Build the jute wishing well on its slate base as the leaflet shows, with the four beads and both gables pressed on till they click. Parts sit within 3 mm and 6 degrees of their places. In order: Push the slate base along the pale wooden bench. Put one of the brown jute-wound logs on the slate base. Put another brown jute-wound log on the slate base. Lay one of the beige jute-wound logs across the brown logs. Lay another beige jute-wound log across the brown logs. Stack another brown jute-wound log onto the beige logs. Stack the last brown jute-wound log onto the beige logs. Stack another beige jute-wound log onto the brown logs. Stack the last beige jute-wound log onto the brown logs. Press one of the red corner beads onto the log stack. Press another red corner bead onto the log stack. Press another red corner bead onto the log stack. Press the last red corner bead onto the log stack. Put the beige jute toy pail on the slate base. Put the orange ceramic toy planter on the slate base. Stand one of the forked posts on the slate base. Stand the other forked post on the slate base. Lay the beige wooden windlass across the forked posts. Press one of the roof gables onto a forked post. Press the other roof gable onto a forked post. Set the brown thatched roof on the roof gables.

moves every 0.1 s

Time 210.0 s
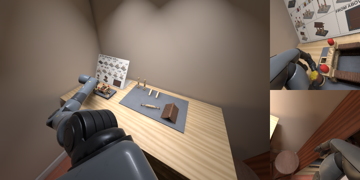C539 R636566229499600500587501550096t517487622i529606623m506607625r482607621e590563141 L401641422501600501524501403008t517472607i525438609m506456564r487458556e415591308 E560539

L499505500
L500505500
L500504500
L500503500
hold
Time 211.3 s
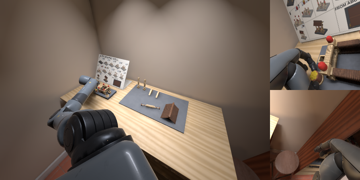C539 R636566229499600500587501550096t517487622i529606623m506607625r482607621e590563142 L401644422501600501524501403010t517473608i525437609m506456564r487458556e416592308 E560539

Lt500503500i500498500
Lt500505500i500496500
hold
R500500500 Lt500501500i500496500m500500505r500501504
Lm500500506r500501505
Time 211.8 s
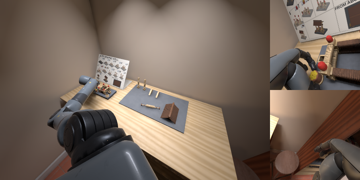C539 R636566229499600500587501550096t517487622i529606623m506607625r482607621e590563141 L401644422501600501524501403017t517478608i526432609m506457565r487459557e416592308 E560539

Lt501498500m500500508r500501505
Lm500500506r500501506
Lm500500505r500500505
Lr500500504
hold
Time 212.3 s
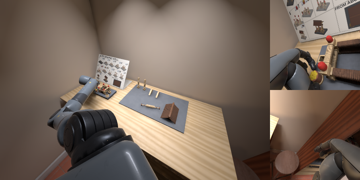C539 R636566229499600500587501550096t517487622i529606623m506607625r482607621e590563142 L401644422501600501524501403016t517477608i526431609m506457574r487460566e416592308 E560539

L500498500r500500501
L500492500
L500485500
L500475499e492488499
L501464500
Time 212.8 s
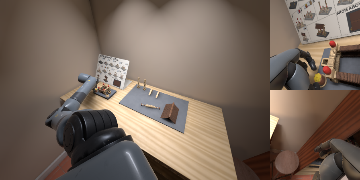C539 R636566229499600500587501550096t517487622i529606623m506607625r482607621e590563141 L401638422501600501524501403016t517476608i526431609m506457575r487460566e414590308 E560539

L507453501500501500500
L516449503500502500500
L534457507500505500500
L550471510500508500500
L560482513501509500500
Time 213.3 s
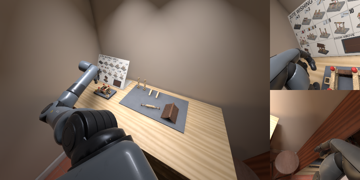C539 R636567229499600500587501550096t517487622i529606623m506607625r482607621e590563142 L412616424501600501519501402016t517476608i526431609m506457575r487460566e412583311 E560539

L562488513501509500500e508496517
L563489512501510500500e509494519
L563488512501510499500e512495521
L563489512501509499500e515494523
R500500501 L561489512501509500500
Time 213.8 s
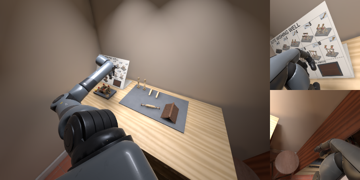C539 R636566229499600500587501550096t517487622i529606623m506607625r482607621e590563142 L446609430501600503501503400016t517476608i526431609m506457575r487460566e419580321 E560539

L562489512501509500500
L562489512501509499500
L562489512501510499500
L562489511501510499500e524484525
R500500499 L563489511501509500500
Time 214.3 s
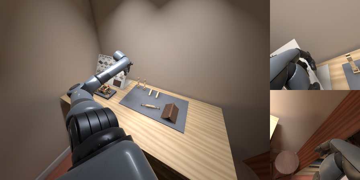C539 R636566229499600500587501550096t517487622i529606623m506607625r482607621e590563142 L483603437502600504482504402016t517476608i526431609m506457575r487460566e431574335 E560539

L561492511501509500500
L552505510501508499500
L539519507501506499500
L521525504501504499500
L507523502
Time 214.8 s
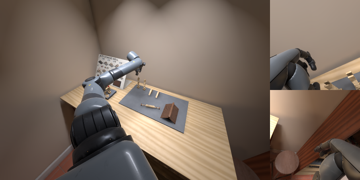C539 R636567229499600500587501550096t517487622i529606623m506607625r482607621e589563141 L507606441502600505470505405016t517476608i526431609m506457575r487460566e444572343 E560539

R499499500 L500514500
L500505499
hold
L502500500
R500500499
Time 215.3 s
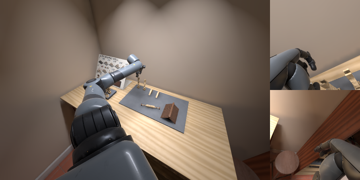C539 R636566229499600500587501550096t517487622i529606623m506607625r482607621e590563142 L508611441503600505469506405016t517476608i526431609m506457575r487460566e445574343 E560539

L500500500
hold
hold
L499507500500499500500
L498515500500498500500
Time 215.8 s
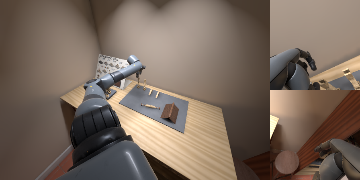C539 R636566229499600500587501550096t517487622i529606623m506607625r482607621e590563142 L508613441502600505470506405016t517476608i526431609m506457575r487460566e445575343 E560539

L498520500500498500500
L498519500500498500500
R500500500 L499517500
L500513500
hold
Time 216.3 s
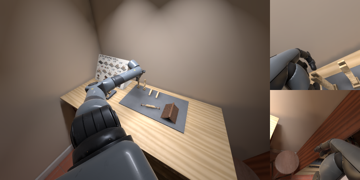C539 R636566229499600500587501550096t517487622i529606623m506607625r482607621e590563141 L507621441502600505472506404016t517476608i526431609m506457575r487460566e445579342 E560539

L500502499
hold
hold
Lt500497500i500503500
Lt500495500i500505500
hold
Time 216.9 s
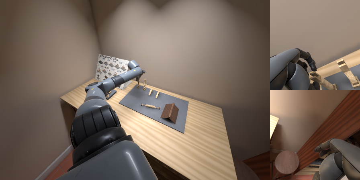C539 R636566229499600500587501550096t517487622i529606623m506607625r482607621e590563141 L507622441502600505472506404011t517473608i526434609m506457575r487460566e445579342 E560539

Li500505500
Li500505500
Lt500499500i500505500
Lt500498500i500505500
Lt500497500i500505500
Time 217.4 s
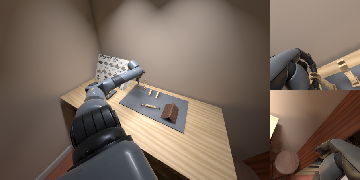C539 R636566229499600500587501550096t517487622i529606623m506607625r482607621e590563141 L507622441502600505472506404005t518470608i525441609m506457575r487460566e445579342 E560539

Lt500497500i500505500
Lt500501500i500501500
Lt500499499i500502498
Lt501496498i500504497m500500497r500500497
Lt501493497i500506496
